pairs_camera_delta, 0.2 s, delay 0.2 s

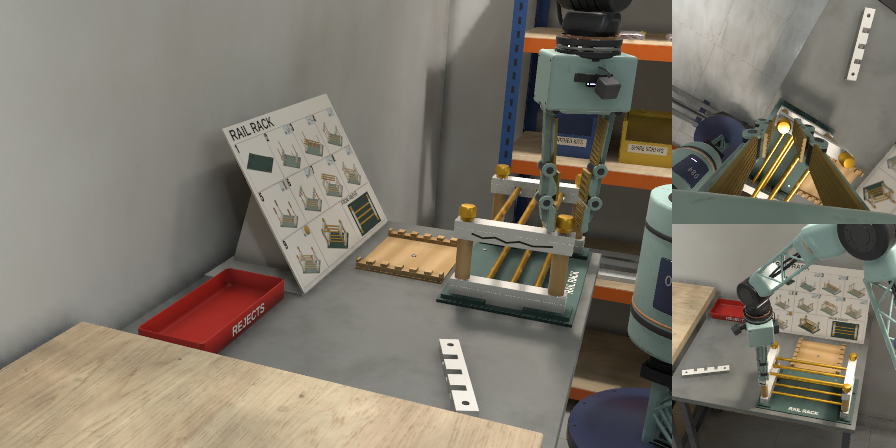R 349 -16 1141, -2 95 33, -100 -2 -1, 36. Base. Camera 1316, 3 -95 -32

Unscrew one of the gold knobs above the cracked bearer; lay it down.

position x=+0 y=+1 z=+0 rotation rx=-0.4 ry=+15.4 rz=+5.2 grip=-21 | base forward=+0 left=+0 turn_left=+0.0
